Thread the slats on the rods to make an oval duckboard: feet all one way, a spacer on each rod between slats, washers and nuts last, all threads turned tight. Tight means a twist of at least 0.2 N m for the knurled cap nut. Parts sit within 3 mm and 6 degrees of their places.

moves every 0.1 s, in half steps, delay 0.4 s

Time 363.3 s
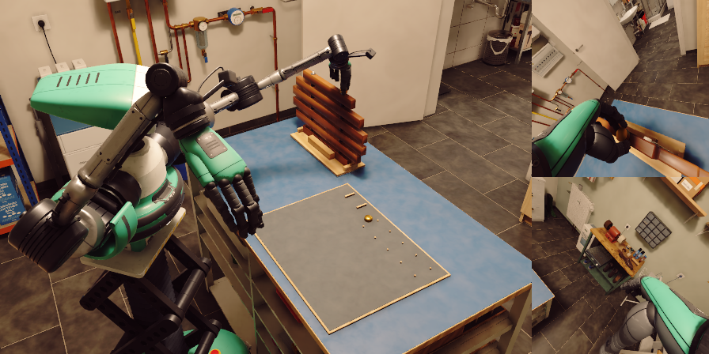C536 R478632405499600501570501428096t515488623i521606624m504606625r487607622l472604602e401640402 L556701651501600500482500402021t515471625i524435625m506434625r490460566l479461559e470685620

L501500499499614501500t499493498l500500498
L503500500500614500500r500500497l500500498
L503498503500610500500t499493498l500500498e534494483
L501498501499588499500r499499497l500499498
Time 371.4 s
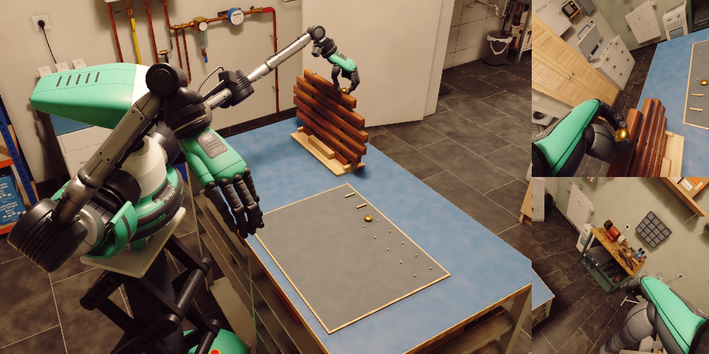C536 R478632405499600501570501428096t515488623i521606624m504606625r487607622l472604602e401640402 L555701651500600500403500523018t516469624i524437625m506435625r490459557l478459552e464683625

L499500499500494500500t500501500i500499500m500499500
L499500499500462500500m500499500
L499502499500422500500t500502500i500498500m500498500
L499502496499398499500t500502500i500497500m500497500
L500500497497392497500m500498500
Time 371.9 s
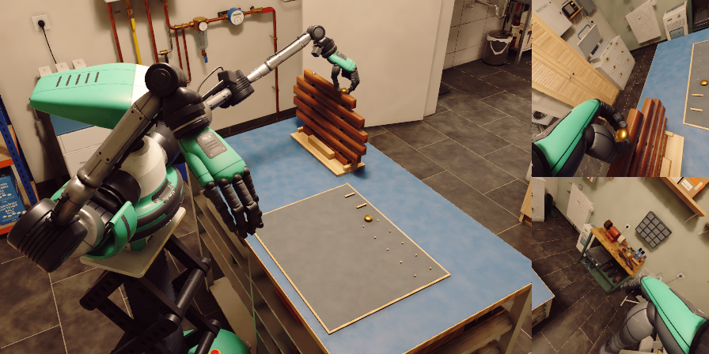C536 R478632405499600501570501428096t515488623i521606624m504606625r487607622l472604602e401640402 L555701651500600500402500522019t516470624i524437625m506435625r490458557l478459552e463683626

L501498499499388496500
L504498499499386499500t499499500m500501500r500501505l500501505e548510471
L504498499500386500500t499496500i500503500m500505500r500501509l501502508
L503494500500388500500
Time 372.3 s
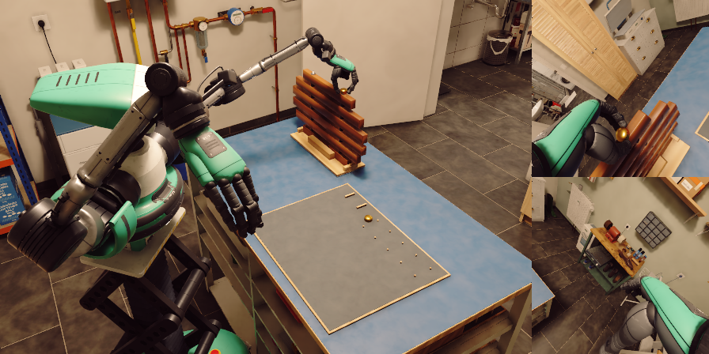C536 R477632406499600501570501428096t515488623i521606624m504606625r487607622l472604602e401640402 L555701651500600500406499467024t516472624i524434625m506432625r490459557l478459552e455683630

L501496499500420500500i500503500m500504500
Lt501498499i500499500m500501499
L497500500501526501500t502494498i499501499m500503498r500500499l500500499
L497502500500576503500t501492498r500500497l500500497
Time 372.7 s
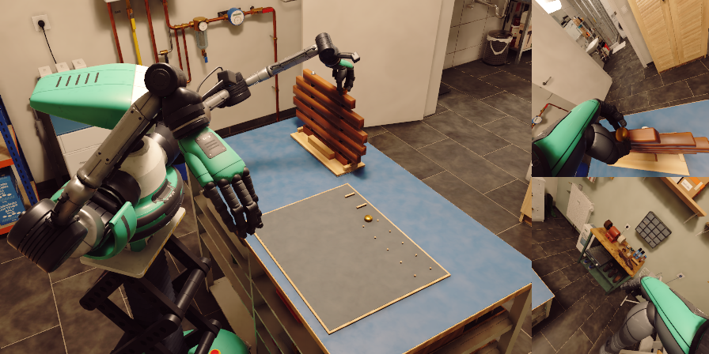C536 R478632405499600501570501428096t515488623i521606624m504606625r487607622l472604602e401640402 L555701651501600499458500409022t515471624i524435625m506434625r490460563l479461558e468685622

L496502499500604503500t500494499m500504499l501500497
L496502499500614503500t499493499i500502500m500504499r500500497
L499502499499616501500t499492498i500503500m500505499r500500497l501499497
L500502500499614501500m500505498
